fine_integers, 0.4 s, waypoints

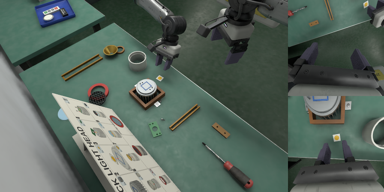R 495 -84 897, 39 7 -92, 17 -99 0, 35. L 457 144 1115, 2 -6 -100, -47 -88 4, 94. Base. Camera 917 358 1537, -32 -47 -82, -76 64 -7
49517,-8421,89665,-30305,-2617,-6337,3492,45733,14371,111534,29970,-7490,491,9400,0,0,0

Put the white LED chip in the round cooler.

52836,-8034,83821,-30280,-2657,-6350,3492,45742,14368,111533,29967,-7488,494,9400,2,1,0
